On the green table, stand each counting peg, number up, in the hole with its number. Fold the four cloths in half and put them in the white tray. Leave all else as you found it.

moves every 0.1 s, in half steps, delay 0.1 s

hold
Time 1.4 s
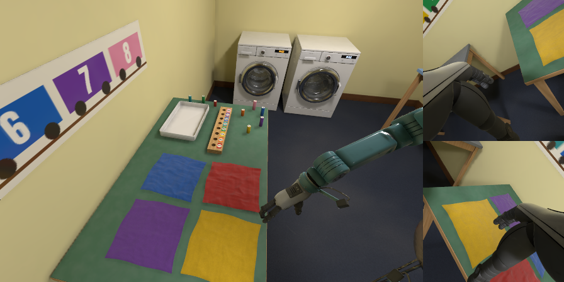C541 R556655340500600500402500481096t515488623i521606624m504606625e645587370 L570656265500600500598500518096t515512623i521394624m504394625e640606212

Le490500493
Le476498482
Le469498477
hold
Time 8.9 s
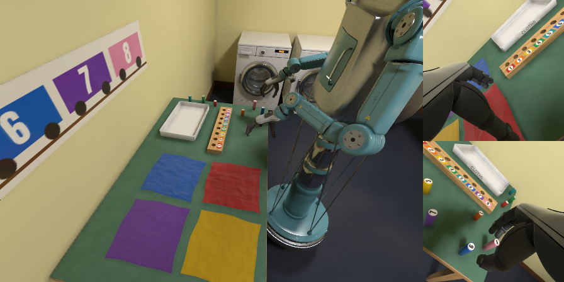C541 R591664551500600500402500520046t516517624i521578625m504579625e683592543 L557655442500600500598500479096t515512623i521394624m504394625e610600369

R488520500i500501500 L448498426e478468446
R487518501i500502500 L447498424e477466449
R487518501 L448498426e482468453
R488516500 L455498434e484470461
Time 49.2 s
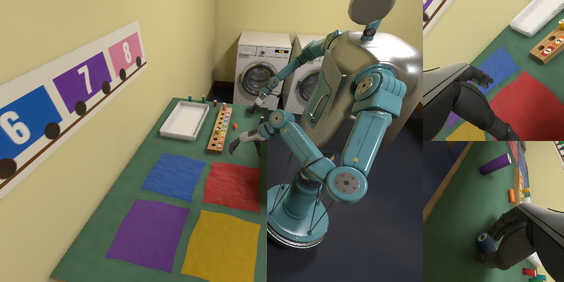C541 R573698561466591524443500418037t515521625i521573626m504573625e652604580 L536654412500600500598500479096t515512623i521394624m504394625e592617341

R500502500
hold
hold
R501500502t500506500i500497500m500497500
Rt500508500i500495500m500495500
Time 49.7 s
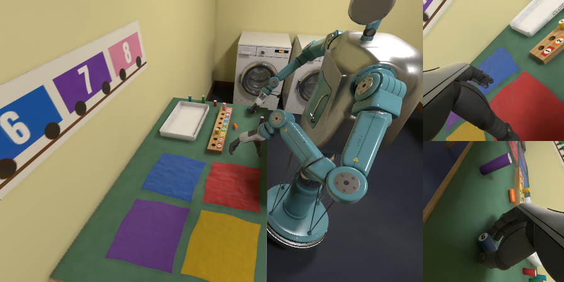C541 R573698561466591524442500418037t515521625i521573625m504573625e652605580 L536654412500600500598500479096t515512623i521394624m504394625e592617341

R501500502i500494500
Rt500506500i500494500m500495500
Rt500505500i500494500m500495500
Rt500505500i500494500m500495500
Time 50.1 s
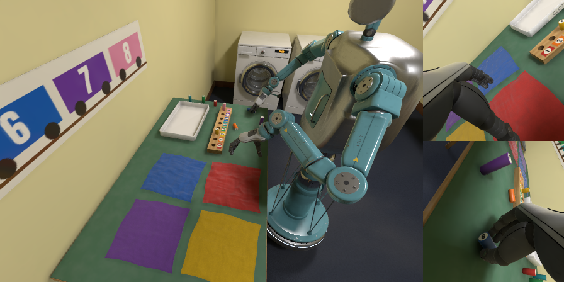C541 R573698561466591524442500418022t515530625i521566626m504567625e653605580 L536654412500600500598500479096t515512623i521394624m504394625e592617341

Ri500496500m500495500
Rt500503499i500497499m500499500
Rt500507497i500495498
Rt501508497
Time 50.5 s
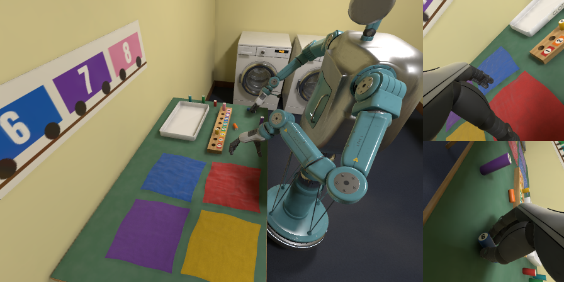C541 R573698561466591524442500418018t515531625i521564626m504564626e653605580 L536654412500600500598500479096t515512623i521394624m504394625e592617341

Rm500499499
R500498500t501506499m500498499
R500496500
R500492500
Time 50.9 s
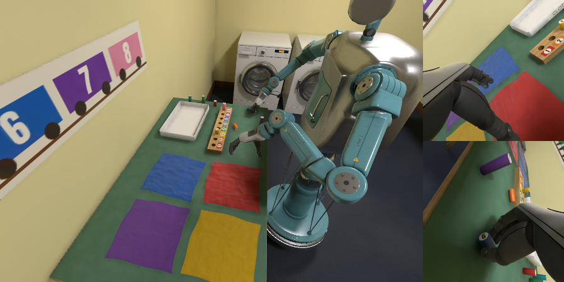C541 R573698561466591524442500418018t515531624i521564625m504564625e653604580 L536654412500600500598500479096t515512623i521394624m504394625e592617341

R500490500
R500486500
R500484500
R500488500
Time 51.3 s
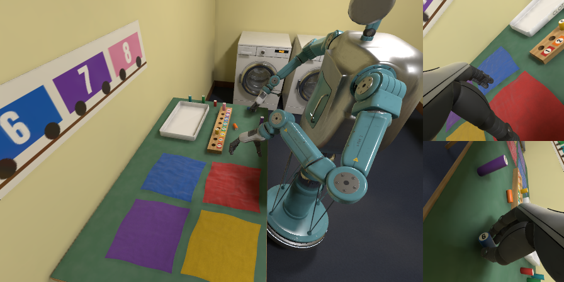C541 R573695561466591524442500418018t515531625i521564625m504564625e653602581 L536654412500600500598500479096t515512623i521394624m504394625e592617341

hold
hold
hold
R498496501498502501500
R497488502494504501500
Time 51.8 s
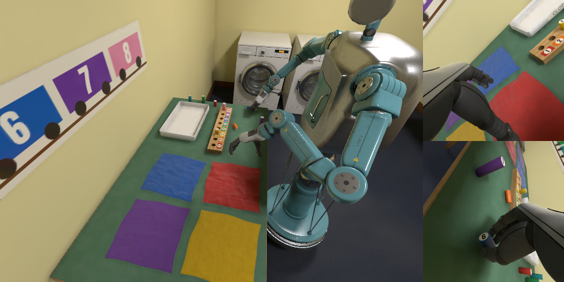C541 R573694561466591524442500418018t515531625i521564625m504564625e653601582 L536654412500600500598500479096t515512623i521394624m504394625e592617341

R494478501489510502500
R492468502483516503500
R489462504479518503500
R488462503477520504500
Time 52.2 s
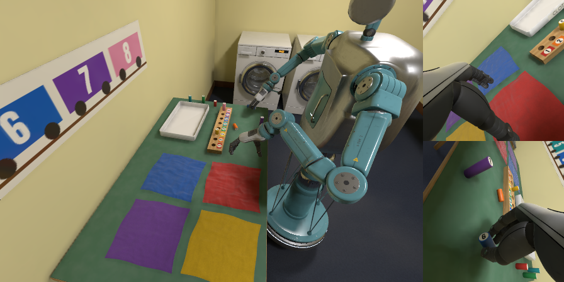C541 R572690561466592520437493423018t515531625i521564625m504564625e655600582 L536654412500600500598500479096t515512623i521394624m504394625e592617341

R482470497475522505500
R478480490475522505500
R475486485474522503500
R475486485476524502500
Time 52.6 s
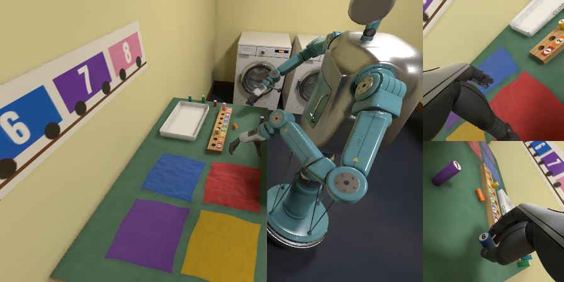C541 R568684560465594508426478436018t515531625i521564625m504564625e658601581 L536654412500600500598500479096t515512623i521394624m504394625e592617341

R475488485477524504500
R475488485475522505500
R475490485475522505500
R476490486475522505500
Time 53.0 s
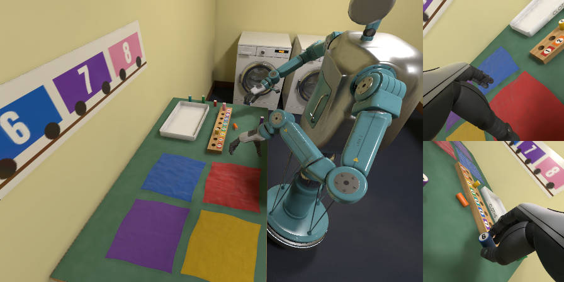C541 R562680556463593495416465458018t515531625i521564625m504564625e659606579 L536654412500600500598500479096t515512623i521394624m504394625e592617341

R475490485475522505500
R477490484476522502500
R477488484476522502500
R477488484475522505500
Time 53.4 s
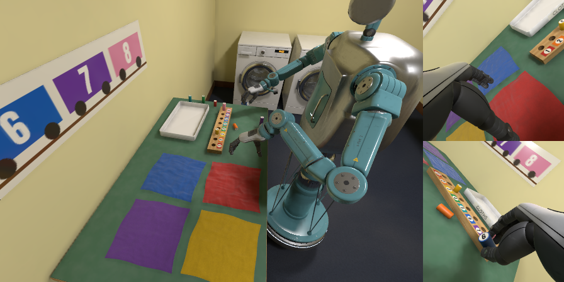C541 R557679553460590486413457477018t515531625i521564625m504564625e659610577 L536654412500600500598500479096t515512623i521394624m504394625e592617341

R478490485475522505500
R478490485475522505500
R475490485477522504500
R475490485476522502500
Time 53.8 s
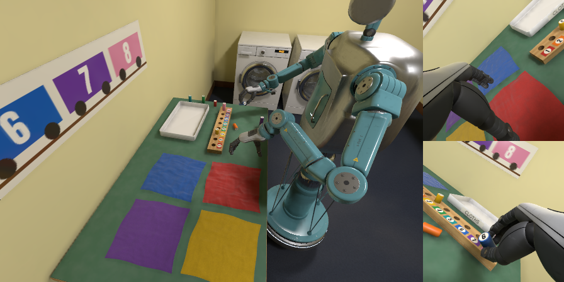C541 R552676549454586477412452500018t515531625i521564625m504564625e659616573 L536654412500600500598500479096t515512623i521394624m504394625e592617341

R475490485474522503500
R475492485475524505500
R475498485477524504500e490528478
R474502487477522504500
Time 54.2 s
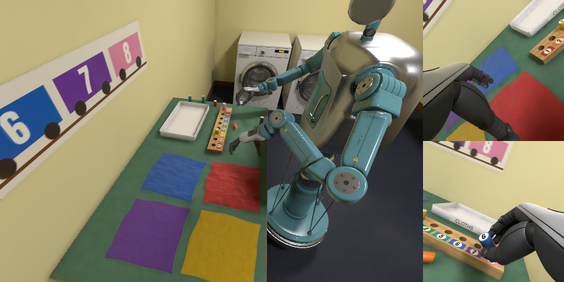C541 R546674546447579470415452524018t515531625i521564625m504564625e658621569 L536654412500600500598500479096t515512623i521394624m504394625e592617341

R472504488475522505500
R472506488474522503500
R473506486476522502500
R472504488477522504500
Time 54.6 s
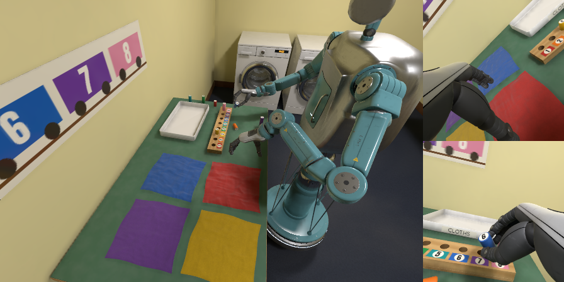C541 R540674542439571465423458548018t515531625i521564625m504564625e654630561 L536654412500600500598500479096t515512623i521394624m504394625e592617341

R474504487475522505500
R474504487475524505500
R471506487476524502500
R471506487476522502500
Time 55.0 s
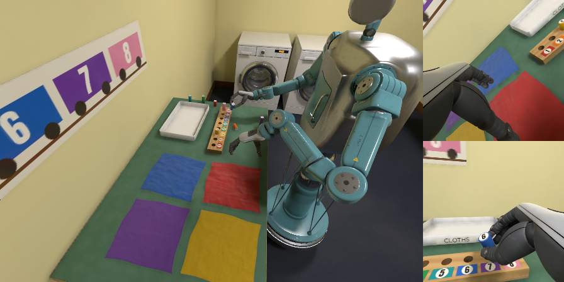C541 R534675540431563463433465565018t515531625i521564625m504564625e652636554 L536654412500600500598500479096t515512623i521394624m504394625e592617341

R473506486477522504500
R473504486475522505500
R473504486475522505500e479528440
R473506486476522502500e476524438
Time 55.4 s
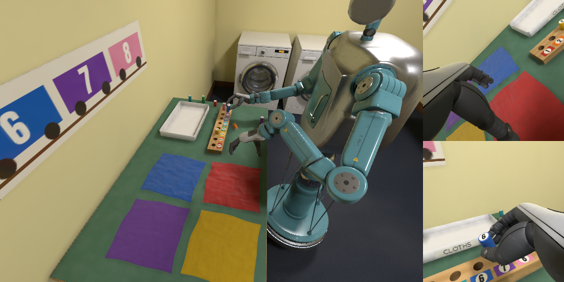C541 R527676536423553465448479583018t515531625i521564625m504564625e647644540 L536654412500600500598500479096t515512623i521394624m504394625e592617341

R473506486476522502500
R472504488477524504500
R475514489479522503500e472510452
R480522489483516503500t502507498m501497499e473504469
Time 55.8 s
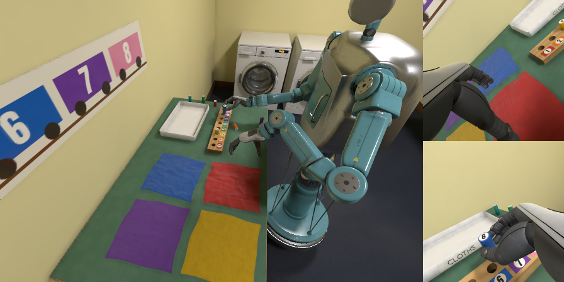C541 R522676534417546469461492592018t515531625i521564625m504564625e642647530 L536654412500600500598500479096t515512623i521394624m504394625e592617341

R487524494489510502500e481502483
R496522498e491500492
R499514498
hold
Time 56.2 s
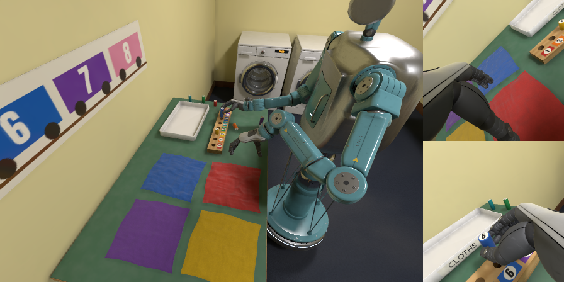C541 R518681533414542472469500595017t516532625i521564625m505564625e638647525 L536654412500600500598500479096t515512623i521394624m504394625e592617341

hold
R501500502
hold
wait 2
Re499498510
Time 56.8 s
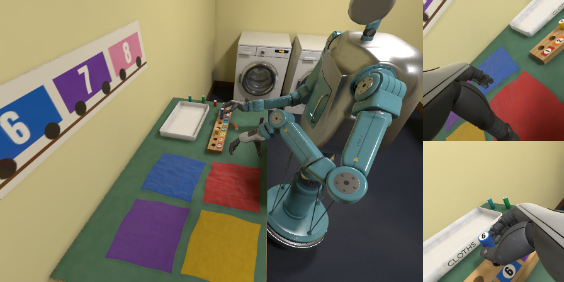C541 R519682533414542472469499595017t516532625i521564625m505564625e638647525 L536654412500600500598500479096t515512623i521394624m504394625e592617341

R500502500501500497500
R497504499e496496516
R497504499501500497500e494496513
R498504501502500496500
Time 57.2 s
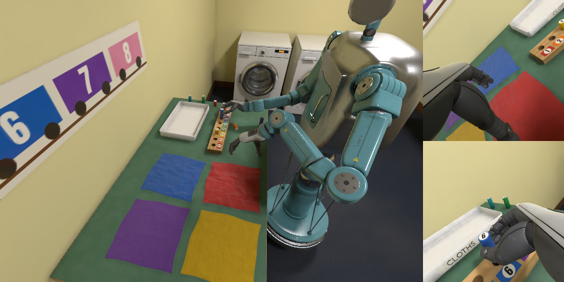C541 R518682533415544472469499595017t516532625i521564625m505564625e637647527 L536654412500600500598500479096t515512623i521394624m504394625e592617341

R500504500
R499508498
R499510498
R500510500
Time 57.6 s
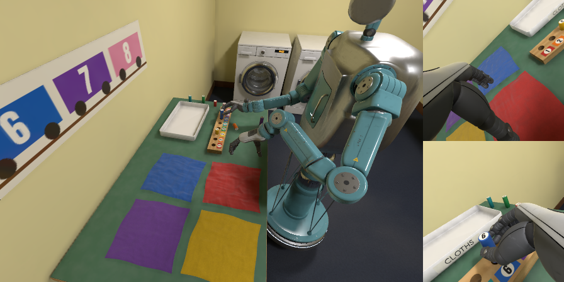C541 R518684533415545473469499595017t516532625i521564625m505564625e636646528 L536654412500600500598500479096t515512623i521394624m504394625e592617341

R500510500502500499500
R500512500e496498505
R500510500t500506499e494498510
R500512500e496498509
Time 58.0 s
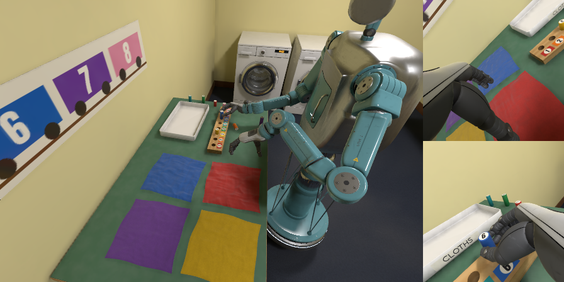C541 R518686532415546473469498595017t516531625i521564625m505564625e636646527 L536654412500600500598500479096t515512623i521394624m504394625e592617341

R500510500e496498505
R500506500
R500504500
hold
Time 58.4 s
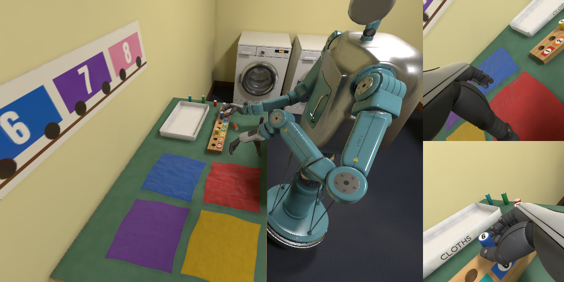C541 R518688532415546473469499595018t516531625i521564625m505564625e635646529 L536654412500600500598500479096t515512623i521394624m504394625e592617341

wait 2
Rt500503499i500498499m500499499
Rt500500499i500499500m500499500
Rt500499500i500501500m500501500
Rt500499500i500502500m500502500
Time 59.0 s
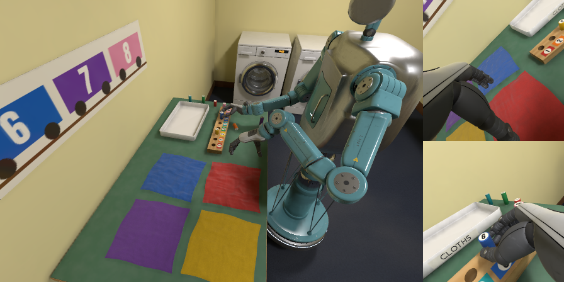C541 R518688532415546473469499595018t516530625i521564625m505564625e635646528 L536654412500600500598500479096t515512623i521394624m504394625e592617341

Rt500498500i500503500m500503500
Rt500497500i500503500m500504500
Rt500491500i500508500m500508500
Ri500506500
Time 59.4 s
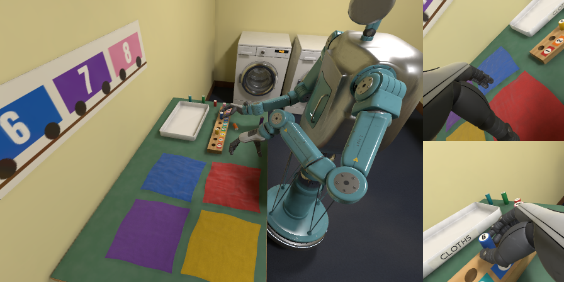C541 R518688532415546473469499595024t515528625i521567625m505567625e635646528 L536654412500600500598500479096t515512623i521394624m504394625e592617341

hold
hold
hold
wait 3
R504490502
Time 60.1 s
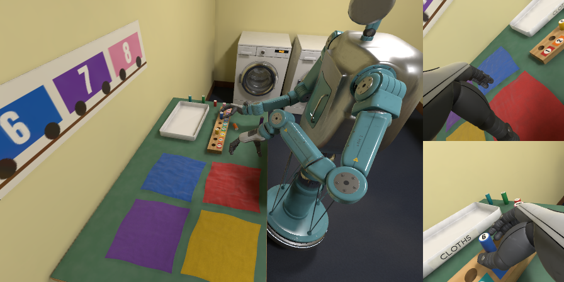C541 R518688532415546473469499595038t515520625i521573625m505573625e635646528 L536654412500600500598500479096t515512623i521394624m504394625e592617341

R509478504
R520458507
R528444509501498502500
R531454505503490510500
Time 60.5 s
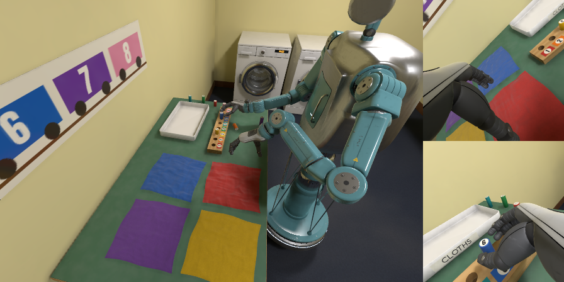C541 R521681534415546473469498595038t515520625i521573625m505573625e640645534 L536654412500600500598500479096t515512623i521394624m504394625e592617341

R531472501507482519500
R528486500510478525500
R527494498510478525500
R525500495509478520500e528504484
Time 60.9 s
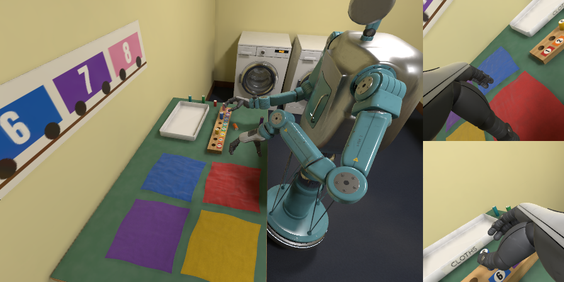C541 R527675534414537465459490591038t515520625i521573625m505573625e648645535 L536654412500600500598500479096t515512623i521394624m504394625e592617341

R520504495508480514500e513490530
R519498496511480515500e500474572
R522494499512476516500e492462590
R524494498512472516500e487456589
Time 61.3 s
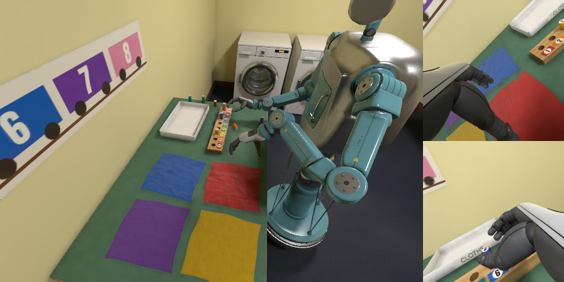C541 R532675532416530455448478582038t515520625i521573625m505573625e651644539 L536654412500600500598500479096t515512623i521394624m504394625e592617341

R526496497512472516500
R526496497512472514500
R528494496514470508500
R528494496517470506500
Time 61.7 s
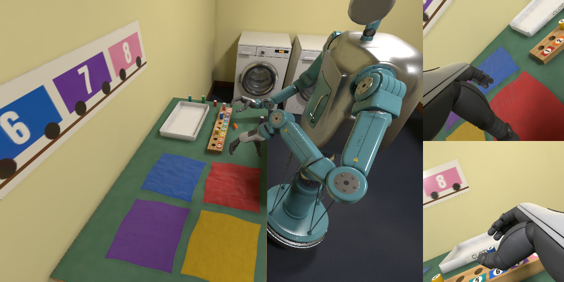C541 R538674531425526439434462565038t515520625i521573625m505573625e648633558 L536654412500600500598500479096t515512623i521394624m504394625e592617341

R526494497519470505500
R526496497520472502500
R528496496520474498500
R528494493520474495500
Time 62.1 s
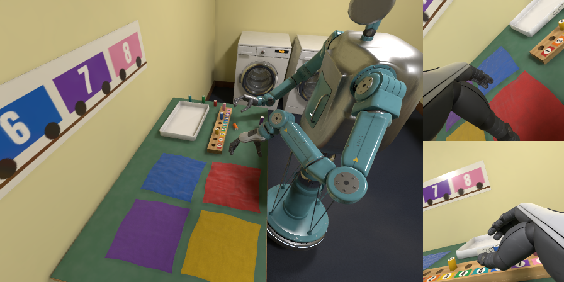C541 R545674530438534429423453544038t515520625i521573625m505573625e646626566 L536654412500600500598500479096t515512623i521394624m504394625e592617341

R527494494522474494500
R527496494524478493500
R528496493525482490500
R527496491525484488500
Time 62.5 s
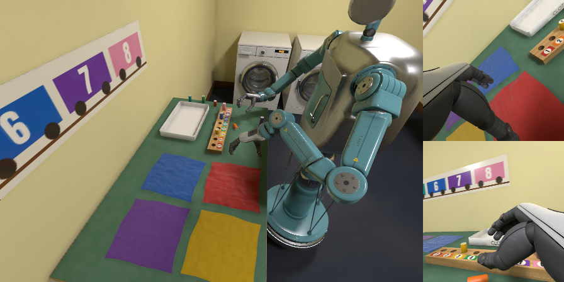C541 R550673528451547426416451524038t515520625i521573625m505573625e646619572 L536654412500600500598500479096t515512623i521394624m504394625e592617341

R527498491526484485500
R527498491528486484500
R526498492528492484500
R526498489527496482500
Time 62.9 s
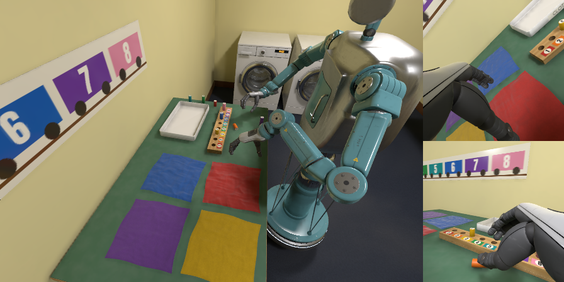C541 R557673527465565433410457505038t515520625i521573625m505573625e648611577 L536654412500600500598500479096t515512623i521394624m504394625e592617341

R526500489527498482500
R526500489525500483500
R526502489525502483500
R526502489527504482500
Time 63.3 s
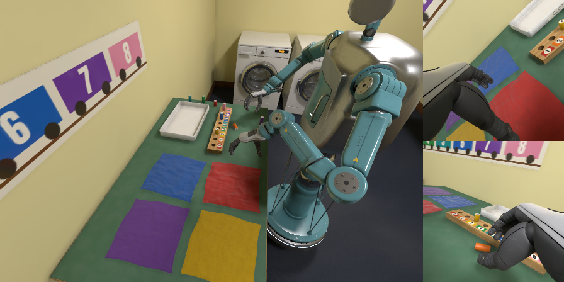C541 R563674525476581447405469496038t515520625i521573625m505573625e653607579 L536654412500600500598500479096t515512623i521394624m504394625e592617341

R525502488525508483500
R525502490525510483500e527528480
R523504491525512483500e518528480
R523504491525512483500e510528481
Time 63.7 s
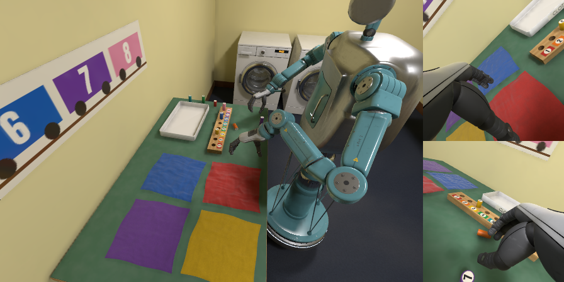C541 R569675524485592464402482497038t515520625i521573625m505573625e659611576 L536654412500600500598500479096t515512623i521394624m504394625e592617341

R523504491523516484500e508534477
R523504491523518487500e506538474
R523506491521520488500
R520506491521520488500
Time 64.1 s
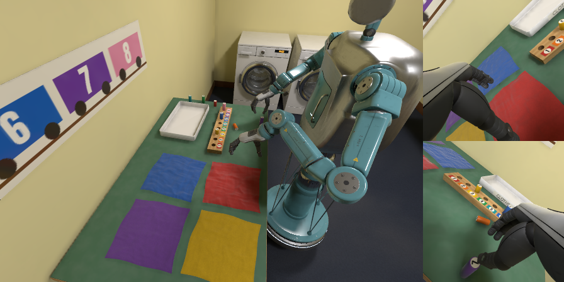C541 R574676522492598482400493506038t515520625i521573625m505573625e661618572 L536654412500600500598500479096t515512623i521394624m504394625e592617341

R518504492519516489500
R515502494516514491500
R510502497510510494500
R505502497507504496500
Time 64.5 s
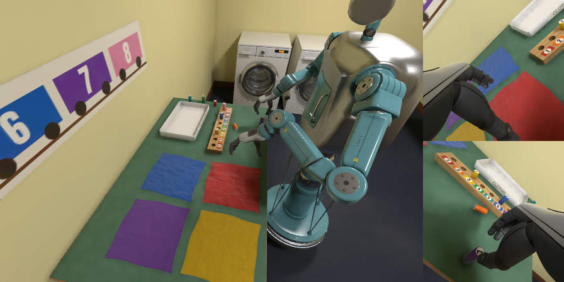C541 R578677521498600496402499518038t515520625i521573625m505573625e661626565 L536654412500600500598500479096t515512623i521394624m504394625e592617341

hold
hold
hold
R500504500
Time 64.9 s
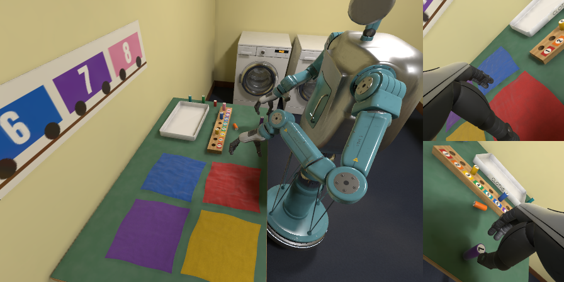C541 R579677521500600500402500520038t515520625i521573625m505573625e660627564 L536654412500600500598500479096t515512623i521394624m504394625e592617341

R500510500
R500518500
R500526500
R500534500
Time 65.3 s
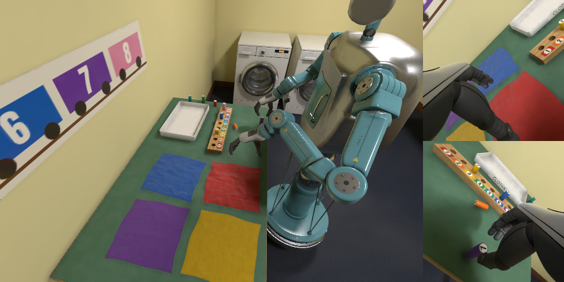C541 R579680521500600499402500520038t515520625i521573625m505573625e660628563 L536654412500600500598500479096t515512623i521394624m504394625e592617341

R502538499501502502500
R502536499
R500530500
R500520500
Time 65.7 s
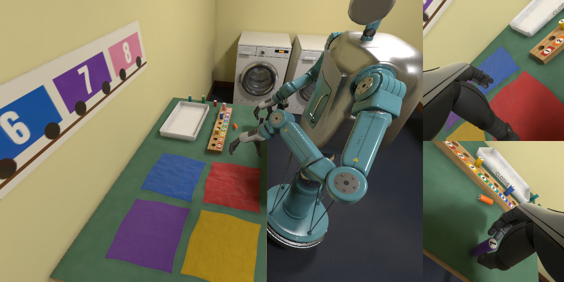C541 R579687521499600500402499521038t515520625i521573625m505573625e662630560 L536654412500600500598500479096t515512623i521394624m504394625e592617341

R500512500
R500506500
hold
hold
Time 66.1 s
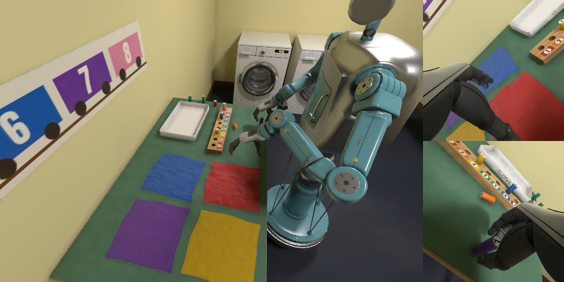C541 R579690521499600500402499521038t515520625i521573625m505573625e662631559 L536654412500600500598500479096t515512623i521394624m504394625e592617341

Rt500505500i500497500m500498501
Rt500508500i500495500m500496501
Ri500495500m500495500
Rt500506500i500495500m500494500
Rt500505500i500495500m500494500
